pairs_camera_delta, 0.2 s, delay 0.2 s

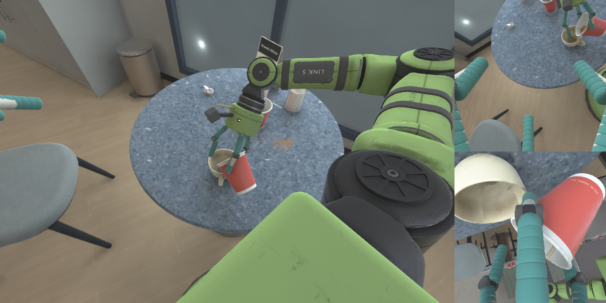R -3 27 540, -37 88 31, 86 45 -25, 78. L -261 -80 258, 43 -15 89, 83 44 -33, 102. Camera 1305, 0 -60 -80

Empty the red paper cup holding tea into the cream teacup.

R: position x=-2 y=+0 z=+1 rotation rx=-3.0 ry=+2.0 rz=+0.0 grip=-1 | L: position x=+0 y=+0 z=+0
